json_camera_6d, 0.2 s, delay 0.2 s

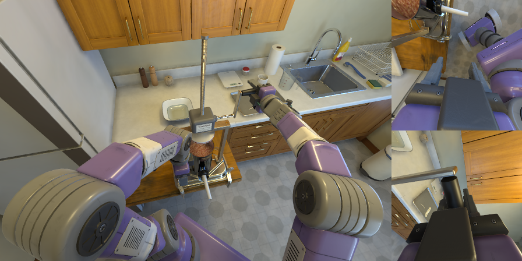R 227 -180 710, -25 -64 73, -3 -75 -66, 32. L -53 166 660, 0 63 78, 22 76 -61, 64. Camera 966, 0 -62 -78
{"right": {"position": [0.227, -0.180, 0.710], "rotation": [-0.968, 0.189, -0.165, -0.033, -0.749, -0.662], "gripper": 0.032}, "left": {"position": [-0.053, 0.166, 0.660], "rotation": [0.975, -0.176, 0.138, 0.223, 0.758, -0.612], "gripper": 0.064}}

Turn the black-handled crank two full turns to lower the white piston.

{"right": {"position": [0.235, -0.147, 0.693], "rotation": [-0.968, 0.190, -0.164, -0.034, -0.747, -0.663], "gripper": 0.024}, "left": {"position": [-0.054, 0.166, 0.661], "rotation": [0.975, -0.176, 0.138, 0.223, 0.758, -0.613], "gripper": 0.064}}
